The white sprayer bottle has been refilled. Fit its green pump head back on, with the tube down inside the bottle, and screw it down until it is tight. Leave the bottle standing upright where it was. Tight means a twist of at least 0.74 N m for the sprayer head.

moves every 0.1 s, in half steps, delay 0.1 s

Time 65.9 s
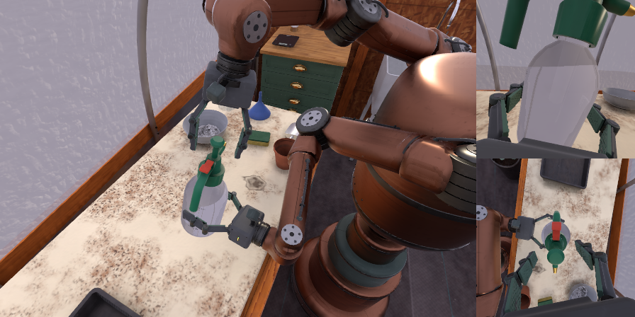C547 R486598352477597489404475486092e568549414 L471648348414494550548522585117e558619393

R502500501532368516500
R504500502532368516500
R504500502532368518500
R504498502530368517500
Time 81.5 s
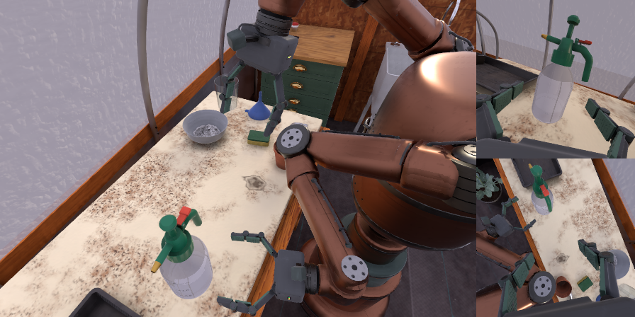C547 R503584360476597488418487556105e575532433 L490651303402509518518500598138e542622377

hold
hold
hold
hold
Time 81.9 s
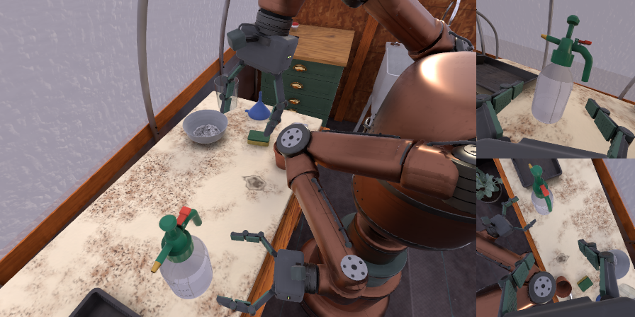C547 R503584360476597488418487556105e575532433 L490650304402509518518500598138e542622377

hold
hold
hold
hold
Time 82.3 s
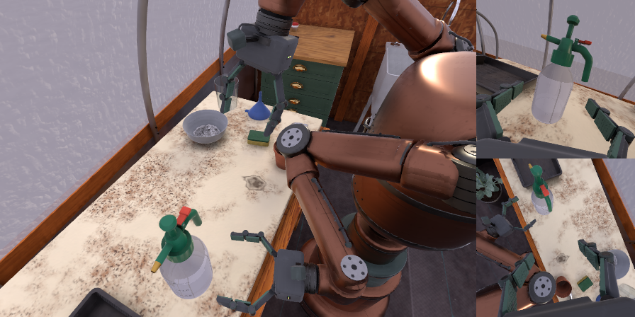C547 R503584360476597488418487556105e575532433 L490650304402509518518500598138e542622377

hold
hold
hold
hold
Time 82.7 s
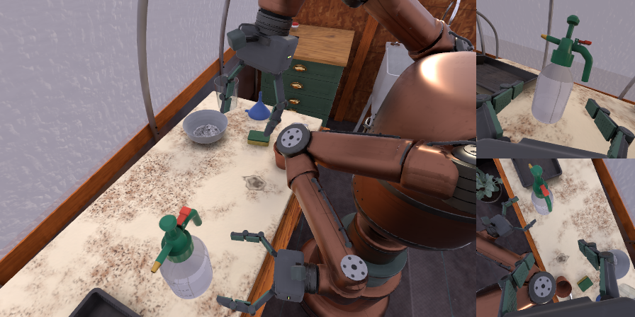C547 R503584360476597488418487556105e575532433 L490650304402509518518500598138e542622377

done
